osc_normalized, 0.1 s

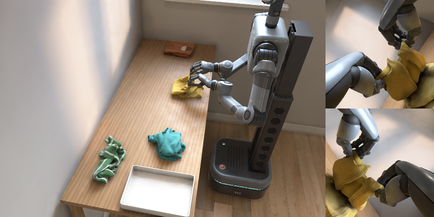R 442 -43 113, 81 1 -59, 54 36 76, 0, tips 17 44 121, 25 60 125, 6 60 125, -13 52 121. L 441 79 111, 81 3 -59, -55 36 -75, 0, tips 18 -45 121, 25 -61 125, 6 -58 125, -13 -52 121. Base. Camera 331 1556 1208, 14 -73 -66, -98 -20 1

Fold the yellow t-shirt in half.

[-0.030, 0.002, -0.029, 0.002, -0.007, 0.000, 1.00, 0.000, 0.000, 0.000, 0.000, 0.000, 0.000, 0.000, 0.000, 0.000, 0.000, 0.000, 0.000, -0.030, -0.002, -0.030, 0.001, -0.006, -0.001, 1.00, 0.000, 0.000, 0.000, 0.000, 0.000, 0.000, 0.000, 0.000, 0.000, 0.000, 0.000, 0.000, 0.000, 0.000, 0.000]
